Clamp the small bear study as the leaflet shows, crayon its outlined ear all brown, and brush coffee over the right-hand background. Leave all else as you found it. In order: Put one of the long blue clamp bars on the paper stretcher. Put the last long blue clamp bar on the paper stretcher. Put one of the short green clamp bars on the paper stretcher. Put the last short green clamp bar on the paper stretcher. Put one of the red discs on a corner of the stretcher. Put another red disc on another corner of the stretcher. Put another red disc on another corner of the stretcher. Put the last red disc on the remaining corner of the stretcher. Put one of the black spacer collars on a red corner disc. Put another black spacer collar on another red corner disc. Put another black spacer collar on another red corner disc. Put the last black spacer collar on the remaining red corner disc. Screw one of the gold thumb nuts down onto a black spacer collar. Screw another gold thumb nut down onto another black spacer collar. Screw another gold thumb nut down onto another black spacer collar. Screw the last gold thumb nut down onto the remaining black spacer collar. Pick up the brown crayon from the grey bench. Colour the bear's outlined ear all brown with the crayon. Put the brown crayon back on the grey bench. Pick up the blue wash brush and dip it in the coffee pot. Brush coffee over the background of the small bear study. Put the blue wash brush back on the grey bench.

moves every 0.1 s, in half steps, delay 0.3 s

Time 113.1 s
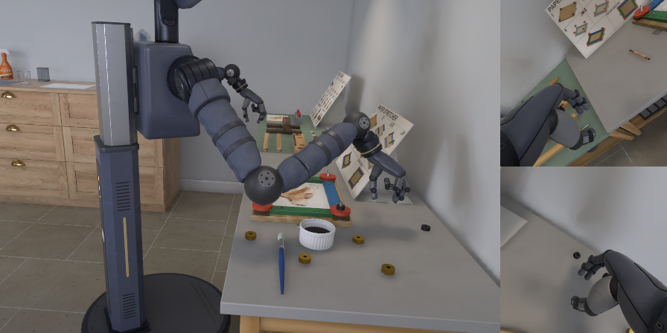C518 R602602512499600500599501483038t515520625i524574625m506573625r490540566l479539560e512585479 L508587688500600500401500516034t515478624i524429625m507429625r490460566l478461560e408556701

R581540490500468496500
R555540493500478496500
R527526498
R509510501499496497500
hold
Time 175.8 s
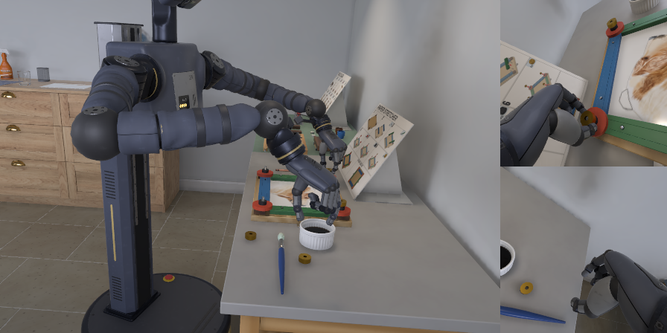C518 R537586439500600499597500475027t515517624i515576626m507543574r490540566l479539560e435544426 L575608588501600500444500583011t522471624i515436625m507456563r490459557l478459552e515552672

L493500496500520500500
L495500497501520503500
L495502497501520503500t489470488
L495502497502526501500
L494500499502538501500
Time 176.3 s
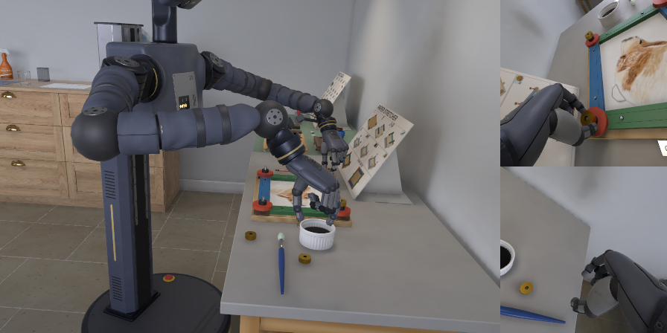C518 R537586439500600500597500475027t515517624i515576626m507543574r490540566l479539560e435544426 L575608588501600500468501595011t523471624i515436625m507455563r490457556l478458551e517551670

L494502499502548501500t488470487i506532485
L494502499500554500500
L494500499501548503500t486470487
L506498501501490498500
hold
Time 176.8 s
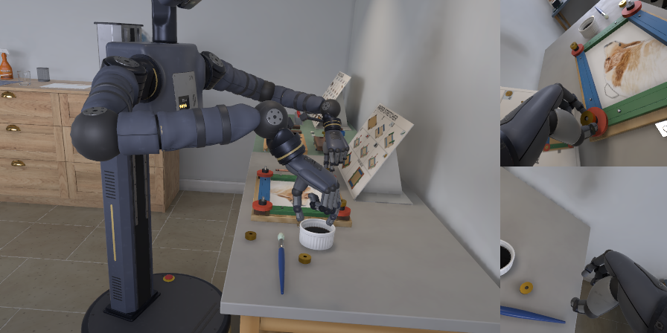C518 R537586439500600500597500475027t515517624i515576626m507543574r490540566l479539560e435544426 L575608588501600500494500600011t524472624i515435625m507455563r490457556l478458551e520554667

hold
hold
hold
R503514514500486500500 L511496502t496478493i503523491
R504530528500472500500 L512494503t497492498i501508498
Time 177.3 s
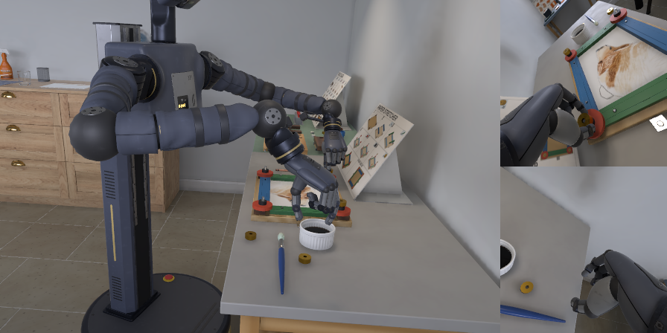C518 R537586439500600500597500475027t515517624i515576626m507543574r490540566l479539560e435544426 L574608587501600500500500600010t518471624i516437625m507455563r490457556l478458551e520555666

R505542538500462500500 L512496503t500501500i500499500
R505548543500456500500 L511498502t499502500i500498500
R503552546500454500500 L508490502t498503500i500497500
R503556546502454501500 L506478501500496500500t497503500i500497500
R503558546502454501500 L502456501500484500500t496509500i500490500m500501505r500501502l501502504
